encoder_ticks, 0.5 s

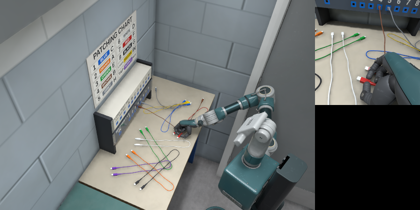R joints 99 65 -119 125 -138 25 -89, 489 -84 0, 1 54 -84, 98 14 10, 0, tips 18 35 106, 19 57 107, 6 44 68, -10 40 61, -21 40 55. Torso joints 538. Base. Camera -102 791 1345, 46 -52 -72, -72 -69 4
3177,2786,692,3467,477,2333,1033,0,18,35,106,19,57,107,6,44,68,-10,40,61,-21,40,55,538,0,0,2048

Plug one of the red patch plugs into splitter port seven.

3220,2802,648,3472,543,2299,955,0,17,39,105,19,55,106,6,45,64,-10,41,57,-21,41,52,538,0,0,2048
